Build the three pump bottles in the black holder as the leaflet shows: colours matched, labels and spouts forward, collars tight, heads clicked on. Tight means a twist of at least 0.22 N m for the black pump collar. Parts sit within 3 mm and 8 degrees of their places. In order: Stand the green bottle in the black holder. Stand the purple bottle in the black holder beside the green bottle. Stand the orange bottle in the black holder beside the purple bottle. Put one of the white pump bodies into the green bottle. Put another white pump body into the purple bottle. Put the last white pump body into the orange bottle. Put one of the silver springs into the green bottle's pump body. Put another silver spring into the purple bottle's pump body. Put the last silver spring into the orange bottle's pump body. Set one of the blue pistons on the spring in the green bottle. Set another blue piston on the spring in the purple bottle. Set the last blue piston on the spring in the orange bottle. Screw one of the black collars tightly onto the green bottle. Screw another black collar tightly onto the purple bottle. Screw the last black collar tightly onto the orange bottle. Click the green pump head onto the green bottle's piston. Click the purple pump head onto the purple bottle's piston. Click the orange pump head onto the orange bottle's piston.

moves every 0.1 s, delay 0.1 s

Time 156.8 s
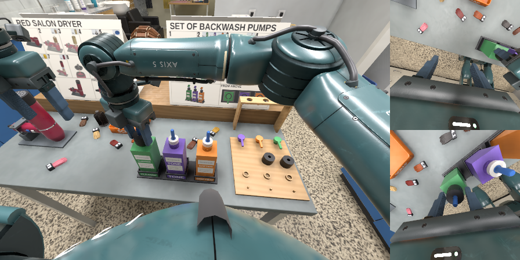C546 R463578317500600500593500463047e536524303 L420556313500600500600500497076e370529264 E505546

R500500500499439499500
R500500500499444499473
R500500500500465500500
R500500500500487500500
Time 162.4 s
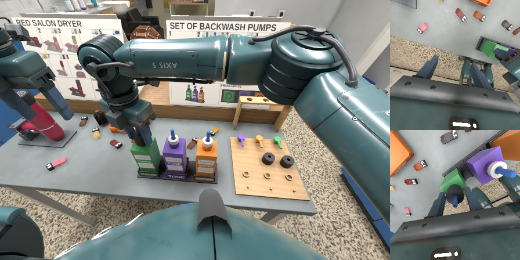C546 R463579317500600500594500465047e536523303 L420555313500600500600500497076e370529264 E505546

R500500500500453500473
R500500500500477500500
hold
hold
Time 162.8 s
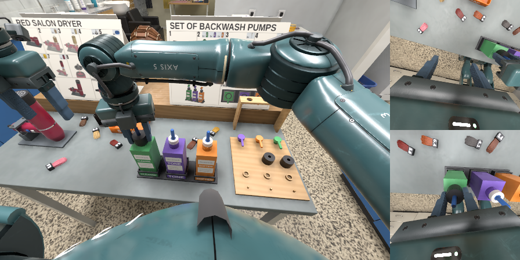C546 R463579317500600500598500519036e537525303 L420555313500600500600500497076e370529264 E505546

R500500500500500500500
hold
R500500500500513500500
R500501500500536500500
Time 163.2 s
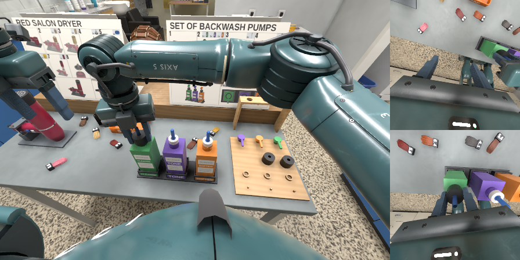C546 R463579317500600500599500517036e537525303 L420555313500600500600500497076e370529264 E505546

R500501500500554500500
R501501500501559500500
R501501500501560500500e499491498
R501500501500560500500
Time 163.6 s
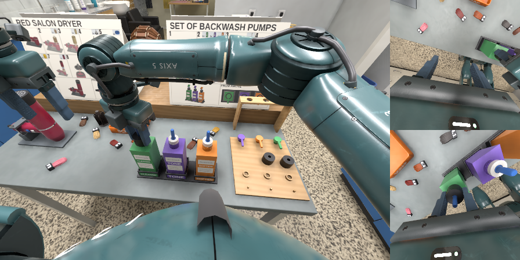C546 R463579317500600500583500444036e537524303 L420555313500600500600500497076e370529264 E505546

R500500501500560500500
R500501500501560500500
R500501500501560500500
R501501500501559501500
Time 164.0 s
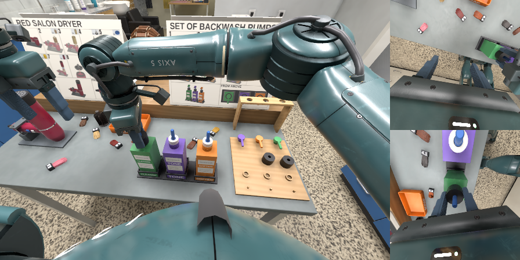C546 R463579317500600500509500400036e536521302 L420556313500600500600500497076e370529264 E505546

R501501500501560501500
R501501501501560500500
R500501501501560500500e496487495
R500501501502560500500
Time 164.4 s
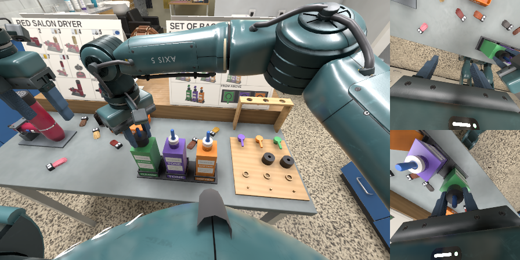C546 R463579317499600499429499430036e536518301 L420556313500600500600500497076e370529264 E505546

R501501500502560499500
R501501500501559499500
R501501501501560500500
R501501501501560500500
